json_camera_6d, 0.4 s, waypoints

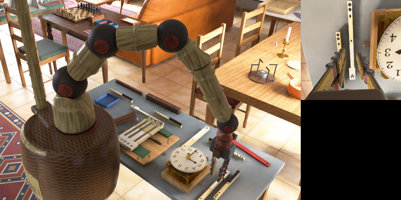R 290 320 1357, -3 84 55, -74 -39 55, 28. Base. Camera 1095, 2 -84 -54
{"arm": {"position": [0.290, 0.320, 1.357], "rotation": [-0.673, 0.389, -0.629, -0.739, -0.387, 0.551], "gripper": 0.028}, "base": [0.000, 0.000, 0.000]}

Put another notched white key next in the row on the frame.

{"arm": {"position": [0.286, 0.372, 1.394], "rotation": [-0.669, 0.395, -0.630, -0.743, -0.375, 0.554], "gripper": 0.028}, "base": [0.000, 0.000, 0.000]}
